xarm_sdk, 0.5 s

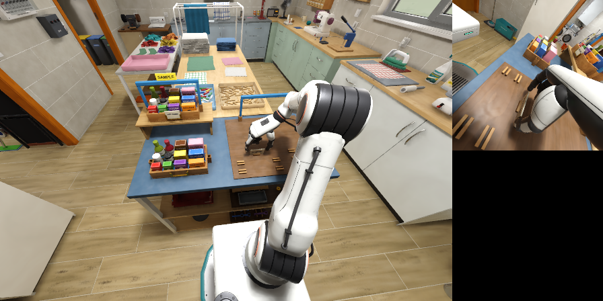R 537 -85 62, -5 0 -100, 1 100 0, 61, tips 21 10 177, 21 123 178, 9 62 106, -14 57 94, -30 56 85. Base. Camera 19 147 686, 64 -7 -76, -11 -99 0
arm.set_servo_cartesian([536.8, -85.0, 61.8, 179.8, -2.8, 179.6])
arm.set_gripper_position(382)
arm.move_thumb(21.3, 9.9, 176.6)
arm.move_index(21.3, 122.7, 178.0)
arm.move_middle(8.8, 62.0, 105.8)
arm.move_ring(-13.7, 57.1, 94.1)
arm.move_little(-30.0, 55.5, 84.9)
base.move(0.0, 0.0, 0.0)

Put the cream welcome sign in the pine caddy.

arm.set_servo_cartesian([536.7, -84.9, 59.2, 179.8, -2.7, 179.6])
arm.set_gripper_position(337)
arm.move_thumb(21.3, 15.0, 176.6)
arm.move_index(21.3, 117.5, 178.0)
arm.move_middle(8.8, 61.3, 105.3)
arm.move_ring(-13.7, 57.0, 94.0)
arm.move_little(-29.8, 55.6, 84.4)
base.move(-0.1, 0.1, 0.0)
